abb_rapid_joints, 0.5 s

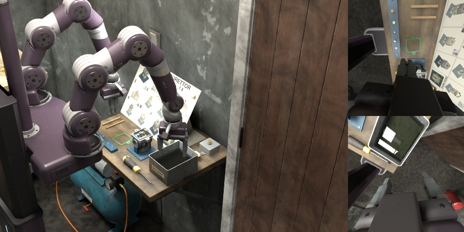R joints 15 16 35 107 0 21 -59, 373 -271 184, 1 0 -100, 70 -71 1, 79. L joints -12 22 28 113 -3 16 94, 371 125 172, 1 1 -100, 98 -20 0, 6. Torso joints 850. Base. Camera -500 -1341 1255, 53 64 -55, 77 -63 0
T_ROB_R: MoveAbsJ [14.7,16.1,35.4,107.3,0.0,20.7,-59.4], vmax, fine, tool0;
T_ROB_R: g_MoveTo 79.5;
T_ROB_L: MoveAbsJ [-12.3,22.4,27.8,113.4,-3.3,16.1,93.9], vmax, fine, tool0;
T_ROB_L: g_MoveTo 5.6;
Set_torso [850.5];
Set_base [0.0,0.0,0.0];

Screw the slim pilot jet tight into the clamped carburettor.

T_ROB_R: MoveAbsJ [14.7,16.0,35.5,107.3,0.1,20.7,-59.6], vmax, fine, tool0;
T_ROB_L: MoveAbsJ [-27.3,33.8,24.7,99.0,-0.1,22.0,145.7], vmax, fine, tool0;
T_ROB_L: g_MoveTo 0.2;
